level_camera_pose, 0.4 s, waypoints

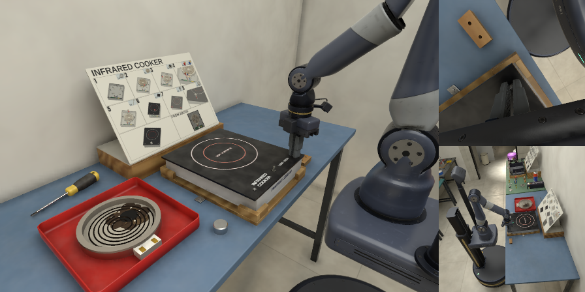R 226 389 728, 0 100 -1, 54 -1 -84, 8. Base. Camera 466, 0 45 89, 100 0 0
R557597432500600499554499416008 B500500500

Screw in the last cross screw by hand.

R557597432500600499461499408000
